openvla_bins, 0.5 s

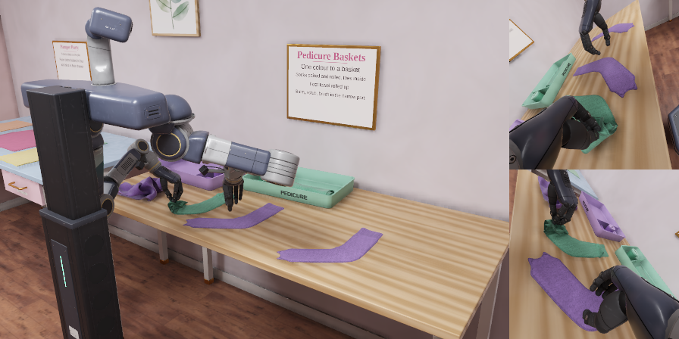R -92 129 1685, 2 94 33, -13 -32 94, 35, tips 15 22 124, 21 72 125, 4 71 125, -12 71 121, -28 74 109. L -326 118 1837, 6 96 29, -100 5 5, 0, tips 9 -43 124, 18 -51 126, 3 -54 127, -13 -47 122, -28 -49 109. Base. Camera 751, -2 -95 -32

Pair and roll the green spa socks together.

128 128 128 128 128 128 92 128 128 128 128 128 128 128 128 128 128 128 128 128 128 128 142 118 125 128 118 150 0 128 128 128 128 128 128 128 128 128 128 128 128 128 128 128 128 128 128
